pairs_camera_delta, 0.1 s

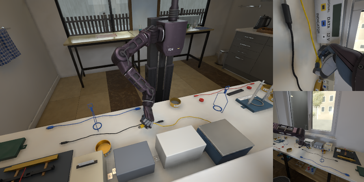R 38 203 697, -53 83 17, 52 48 -71, 5, tips 14 26 90, 15 50 91, 5 37 53, -8 34 48, -18 34 44. Base. Camera 616, -4 -81 -58

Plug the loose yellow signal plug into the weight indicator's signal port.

position x=+30 y=-18 z=-7 rotation rx=-0.3 ry=-10.2 rz=-7.7 grip=-5 thumb thumb_x=+1 thumb_y=+6 thumb_z=-2 index index_x=+1 index_y=-5 index_z=-2 middle middle_x=+0 middle_y=+0 middle_z=+0 ring ring_x=-1 ring_y=+1 ring_z=+0 little little_x=+0 little_y=+0 little_z=-1 | base forward=+0 left=+0 turn_left=+0.0
